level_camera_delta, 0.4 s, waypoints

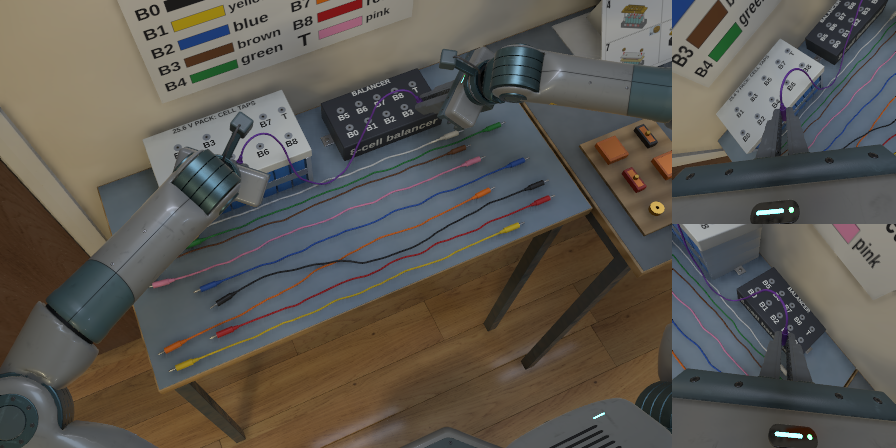R 141 968 729, -42 81 41, 44 -21 87, 9. L -188 907 556, -2 81 58, 94 21 -26, 9. Base. Camera 1101, -2 89 45, 100 3 0

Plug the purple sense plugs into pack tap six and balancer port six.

R401513549510528549491 L519511575543472475491 B500500500
